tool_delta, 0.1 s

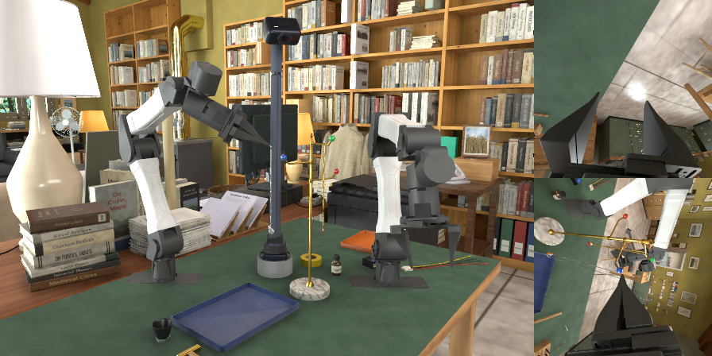R -3 89 959, 87 46 -17, 48 -87 12, 0. L 332 320 800, 1 94 -35, 90 -16 -40, 73. Camera 466, 0 18 98, 100 1 0

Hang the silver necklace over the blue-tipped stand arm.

R500500501 L500500500500500500500
